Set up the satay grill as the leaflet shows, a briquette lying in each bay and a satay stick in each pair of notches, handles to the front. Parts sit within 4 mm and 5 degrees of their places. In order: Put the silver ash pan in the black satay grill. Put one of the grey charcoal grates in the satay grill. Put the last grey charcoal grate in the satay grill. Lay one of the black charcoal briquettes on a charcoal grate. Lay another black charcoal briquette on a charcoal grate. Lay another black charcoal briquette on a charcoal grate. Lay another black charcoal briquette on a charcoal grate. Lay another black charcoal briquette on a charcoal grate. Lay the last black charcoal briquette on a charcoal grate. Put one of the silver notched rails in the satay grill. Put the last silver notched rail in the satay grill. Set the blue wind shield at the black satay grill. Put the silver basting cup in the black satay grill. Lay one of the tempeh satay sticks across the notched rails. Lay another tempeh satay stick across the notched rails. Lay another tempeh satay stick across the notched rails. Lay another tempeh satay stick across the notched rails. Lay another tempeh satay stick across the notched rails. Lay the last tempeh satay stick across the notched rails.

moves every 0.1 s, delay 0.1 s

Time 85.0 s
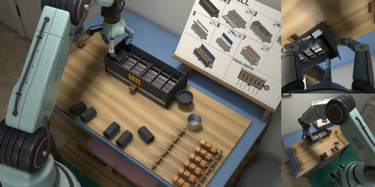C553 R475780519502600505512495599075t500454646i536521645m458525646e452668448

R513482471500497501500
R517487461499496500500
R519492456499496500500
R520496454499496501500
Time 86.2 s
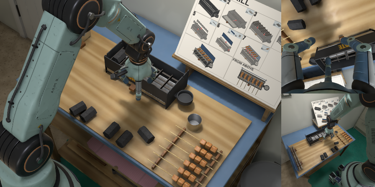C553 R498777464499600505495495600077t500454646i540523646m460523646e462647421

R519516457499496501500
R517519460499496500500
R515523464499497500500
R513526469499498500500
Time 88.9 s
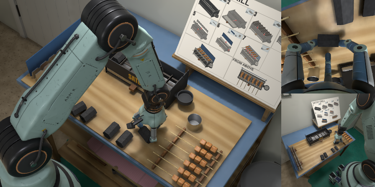C553 R508801438497600504487496599050t500463646i531521646m478512644e481659419

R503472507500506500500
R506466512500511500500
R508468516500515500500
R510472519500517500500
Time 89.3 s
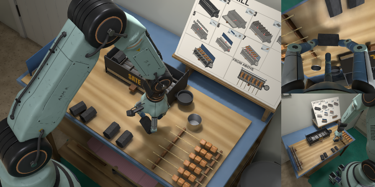C553 R510788441498600504499496600050t500463646i531521646m478512644e475652415

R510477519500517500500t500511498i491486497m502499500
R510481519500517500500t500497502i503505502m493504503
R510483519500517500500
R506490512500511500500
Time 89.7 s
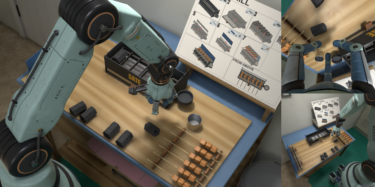C553 R515778450499600504526496597040t500470645i525511645m476513645e471649415

R502497504m497502501
Ri501501501
Rt500497500i502502501m498502500
R500500499500499500500t500486500i512507500m488507500
R500501497500498500500
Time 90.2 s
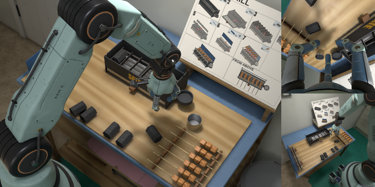C553 R516777452499600504532496595050t500467647i529517647m471516647e470649415

R500505493500495500500
R500509490500493500500i504502500
R501514488500491500500
R501517487500489500500
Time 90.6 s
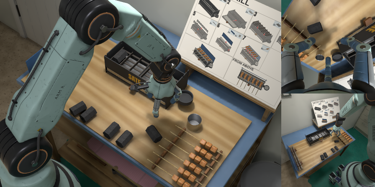C553 R516779449499600504525496597076t500454647i540523646m461523647e471649415

R501520486500489500500
R500520485500489500500
R500520486500490500500
R501518488500491500500
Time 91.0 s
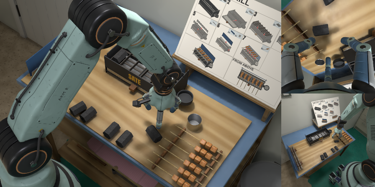C553 R516787443498600504509496600076t500454647i540523647m460523647e476652415

R501515491500493500500
R500512494500495500500
R500508497
hold
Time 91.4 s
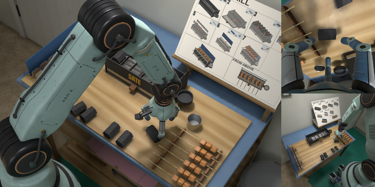C553 R516794439497600504497496600076t500454647i540523647m460523647e480656416

hold
hold
hold
R498507499
R497514499500500499500t500506500i495497500m505497500
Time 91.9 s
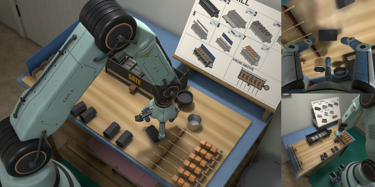C553 R516795439497600504497496600076t500454647i540523647m460523647e481657416

R498516500t500512500i490494500m510494500
R499514500t500512500i490494500m510494500
R500508499t500502499i497498499m503498499
Rt500504498i493495498m505497498
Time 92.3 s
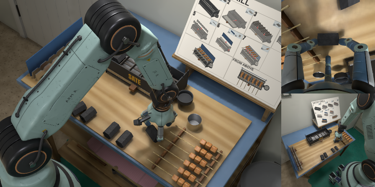C553 R515801438498600504497496600061t500462647i534520647m467519647e483660418

R500501500t500507498i489492497m508495497
Rt500508498i490492497
Rt500510498i490491497m507496498
Ri491490497
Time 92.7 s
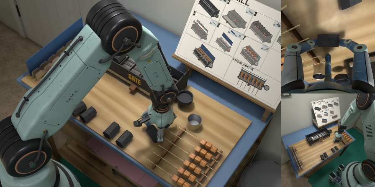C553 R515802438498600504497496600053t500462646i531521646m475514644e484661418

hold
Ri492488497
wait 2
R500495500
R500490500
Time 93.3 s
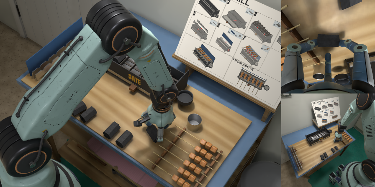C553 R515802438498600504497496600050t500463646i531521646m478512643e484661418

R500488500
R500490500i493487497
R500494500
hold
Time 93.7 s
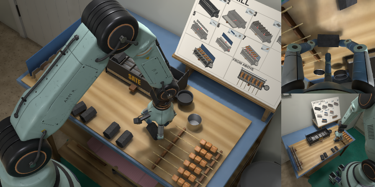C553 R516797438498600504497496600050t500463646i531521646m478512643e481658417

hold
R500491501
R501480503500502500500
R503471508500507500500
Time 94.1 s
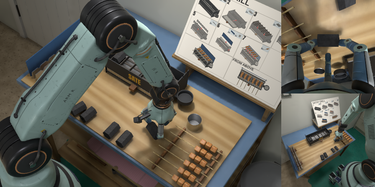C553 R515795438498600504497496600051t500462646i532520646m478512643e480656416

R505468513500512501500
R507469518500515501500
R507476520500517500500
R507480522500518500500
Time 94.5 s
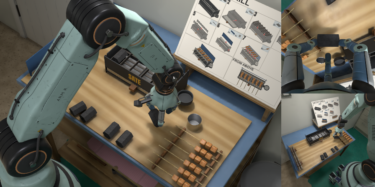C553 R517782444498600504513496599051t500462646i532520646m478512643e474650414

R507483522500518500500
R508485522500518500500i493487497
R507488521500517500500
R507491520501518500500
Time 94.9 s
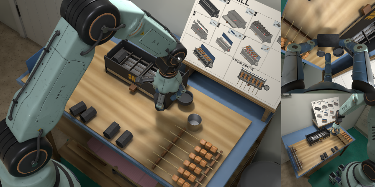C553 R521773454500600504543496590051t500462646i532520646m478512643e472650416

R507492521501518500500
R508493521500518500500
R508494521500518500500
R507497521501517501500
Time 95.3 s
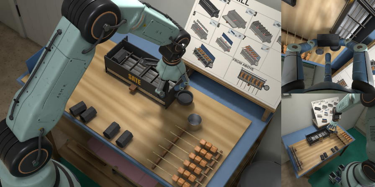C553 R524770462501600504564496577051t500462646i533519646m478512643e472651418

R507499521501517500500
R507503521500518500500
R507507521500517500500
R506515519500516500500
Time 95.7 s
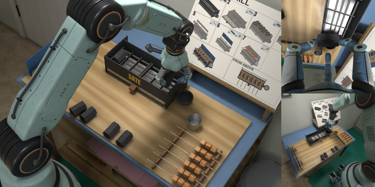C553 R527770472502600504582496557051t500462646i533519646m478512643e474656423

R506522516501514500500
R504523510501508500500
R501519503
R499511500
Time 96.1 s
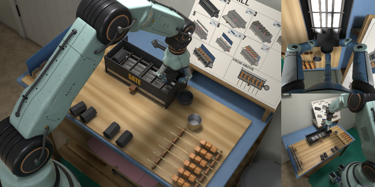C553 R530778479502600504592497540051t500462646i533519646m478512643e478664428

R500504500500500499500
hold
hold
hold
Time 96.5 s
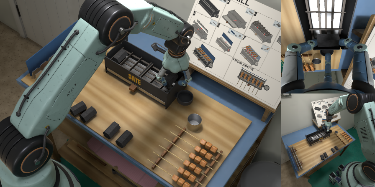C553 R530781479503600504592496539051t500462646i533519646m478512643e478665429

R500505497
R501511496499501500500
R501513497
R501513499
